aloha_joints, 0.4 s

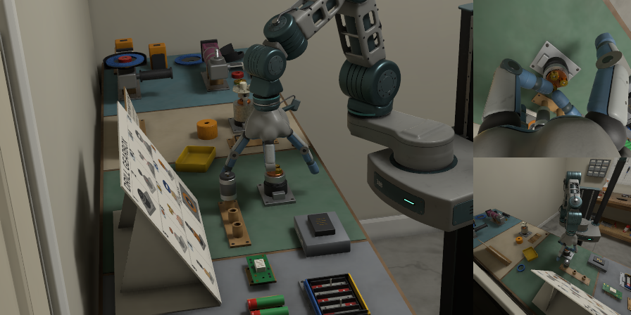R joints 77 -87 8 116 0 56 -53, 422 -100 61, 0 0 -100, 45 89 0, 4, tips 0 -11 128, 102 0 153, 0 12 127, -102 0 154. Torso joints 590. Base. Camera 1201 1320 838, -40 -82 -41, -88 46 -6
[1.337, -1.526, 0.137, 2.033, 0.002, 0.969, -0.919, 0.03, 0.000, -0.011, 0.128, 0.102, 0.000, 0.153, 0.000, 0.012, 0.127, -0.102, 0.000, 0.154, 0.590, 0.000, 0.000, 0.000]

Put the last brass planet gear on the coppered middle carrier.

[1.337, -1.526, 0.149, 2.045, 0.002, 0.946, -0.919, 0.00, 0.000, -0.008, 0.125, 0.102, 0.000, 0.153, 0.000, 0.009, 0.124, -0.103, 0.000, 0.153, 0.590, 0.000, 0.000, 0.000]
